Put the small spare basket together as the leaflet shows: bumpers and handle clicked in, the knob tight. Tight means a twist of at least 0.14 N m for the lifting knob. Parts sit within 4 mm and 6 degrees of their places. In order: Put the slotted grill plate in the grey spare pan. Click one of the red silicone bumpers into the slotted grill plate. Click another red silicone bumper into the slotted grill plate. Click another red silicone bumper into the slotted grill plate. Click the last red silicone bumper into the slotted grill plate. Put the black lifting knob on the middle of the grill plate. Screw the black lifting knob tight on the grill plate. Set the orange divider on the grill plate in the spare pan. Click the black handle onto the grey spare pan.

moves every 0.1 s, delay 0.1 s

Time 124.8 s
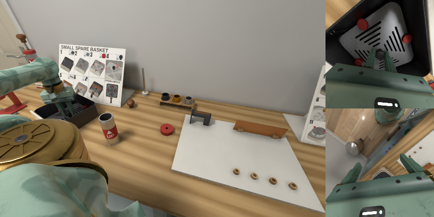C537 R584528225501600500438500579110e601504162 L389605377500600500400500495024e388543306 E552537

L500504500500556500500e500518499
L500504500500556500500e501516500
L500504500500558500500e501517499
L500504500500557500500e501516499
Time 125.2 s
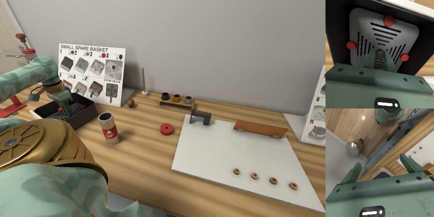C537 R584528225501600500438500579110e600504162 L389605377500600500428500569024e388549305 E552537

L500504500500557500500e502517499
L500504499500557500500e502517499
L500504500501557500500e501515499
L500504500501557500500e503517499
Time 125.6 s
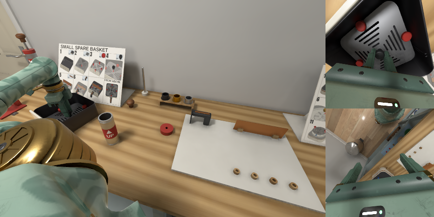C537 R584528225501600500438500579110e600504162 L389605377500600500502500600024e389555305 E552537

L500503500501557500500e503516499
L500503500501557500500e504518499
L500503500501557500500
L500503500501557500500e505518499
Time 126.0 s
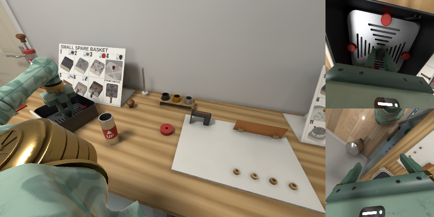C537 R584528226501600500438500579110e601504162 L390606377500600499574501567024e391561306 E552537

L500503499501555500500
L500503499501546500500
L500503499500536499500e504511501
L500501499500520499500
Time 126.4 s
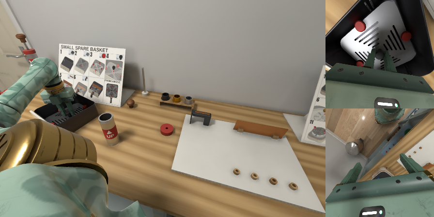C537 R584528225501600500438500579110e601504162 L390606377499600500600501506024e392565307 E552537

L500499499
L500498500
hold
hold
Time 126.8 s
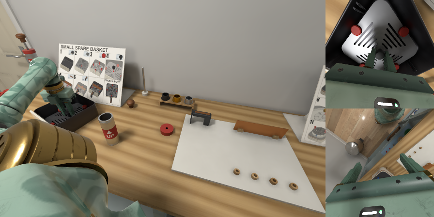C537 R584528225501600500438501579110e601504162 L390605377500600500600500500024e393566307 E552537

hold
hold
hold
L500498499
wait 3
L500499500500500500510
L500499500500500500509
hold
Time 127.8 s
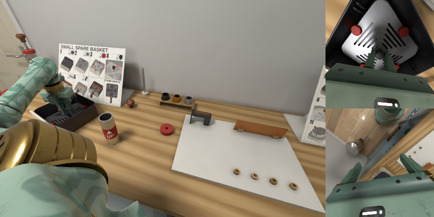C537 R584528225501600500438501579110e601504162 L390605377500600500600500500034e393566307 E552537

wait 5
L500500499
hold
hold
hold
L499500500500488500500
L500500500500475500500e498495499
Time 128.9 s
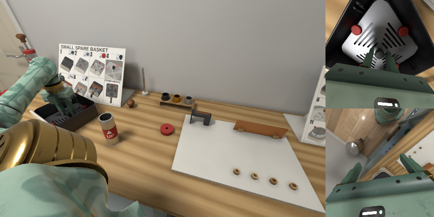C537 R584528225501600500438500579110e601504162 L390605377500600500600500502033e392565306 E552537

L500500500500462500500
L500500500500453500500e496489499
L500500500500447500500
L500499500500446500500e496488497
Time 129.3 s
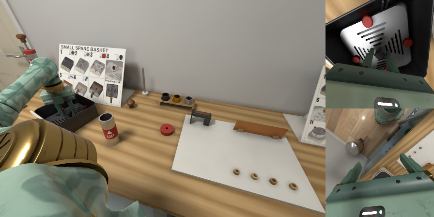C537 R584528226501600500438500579110e601504162 L390606377500600500582500557033e391561306 E552537

L500499500500446500500
L500499500500447499500
L500500500500447499500e497486499
L500500500500447499500
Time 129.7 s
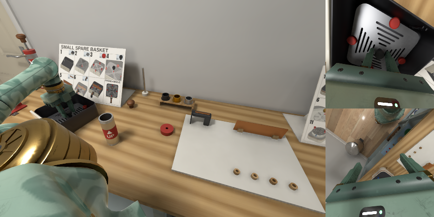C537 R584528226501600500438500579110e601504162 L390605377500600500518500598033e389555305 E552537

L500500500500446500500e498487499
L500499499499447500500
L500499499500446499500e499489501
L500500500500446499500
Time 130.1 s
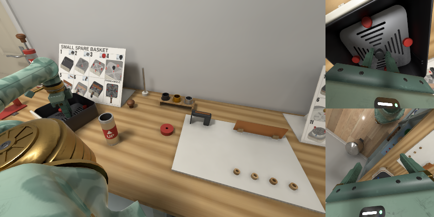C537 R584528225501600500438501579110e601504162 L390605377500600500444500583033e388549305 E552537

L500500500500447500500
L500499500500446500500e499485500
L500499499500446499500
L500500499500447499500e500488501
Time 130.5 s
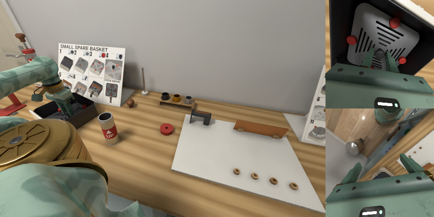C537 R584528226501600500438501579110e601504162 L390605377500600501402500519033e388543305 E552537

L499501500499446500500
L500500501500447500500
L500499500500448500500e502486502
L500499499500447499500
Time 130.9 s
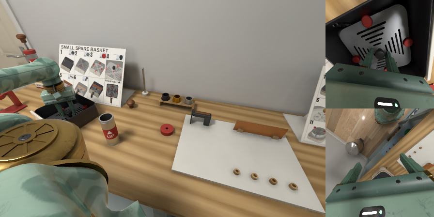C537 R584529226501600500438501579110e601505162 L390606377499600500417499444033e389537306 E552537

L500500500500447499500e503487502
L500500500500447500500
L500500500500446500500e504486503
L500499499500448500500
